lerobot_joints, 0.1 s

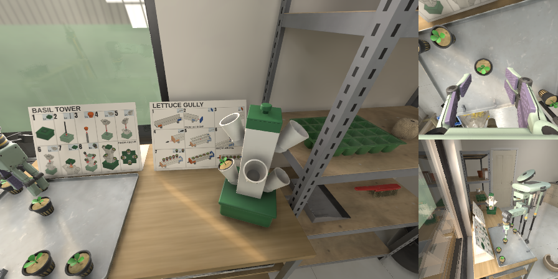R joints -68 103 86 58 81 101 34, 732 393 944, -2 0 -100, -44 -90 1, 68. Torso joints 618. Base. Head -18 36. Camera 239 -27 1363, 77 -25 -59, -31 -95 0
{"j1.pos": -67.5, "j2.pos": 103.2, "j3.pos": 86.0, "j4.pos": 58.4, "j5.pos": 80.9, "j6.pos": 101.5, "j7.pos": 34.2, "grip.pos": 57, "t1.pos": 617.8, "forward.pos": 0.0, "left.pos": 0.0, "turn_left.pos": 0.0, "pan.pos": -18.2, "tilt.pos": 36.0}

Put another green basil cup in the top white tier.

{"j1.pos": -68.0, "j2.pos": 101.4, "j3.pos": 86.7, "j4.pos": 58.1, "j5.pos": 82.5, "j6.pos": 98.6, "j7.pos": 37.3, "grip.pos": 57, "t1.pos": 617.9, "forward.pos": -0.2, "left.pos": 0.0, "turn_left.pos": 0.0, "pan.pos": -18.2, "tilt.pos": 36.0}
